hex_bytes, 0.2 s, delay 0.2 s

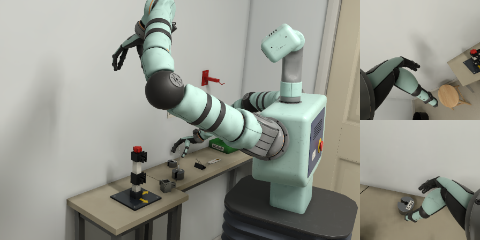R 36 763 1927, -48 81 -34, -58 0 81, 67, tips 13 -1 104, 18 79 105, 3 80 105. L -131 231 1240, 0 100 0, 89 0 -46, 81, tips 13 10 103, 18 -89 104, 3 -89 105. Base. Camera 826, 2 29 96, 100 -6 0

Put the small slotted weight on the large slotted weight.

8027FF8B28008008004258008278008007E68008007F3800800800800800800800000800800800800800800800800800800800800
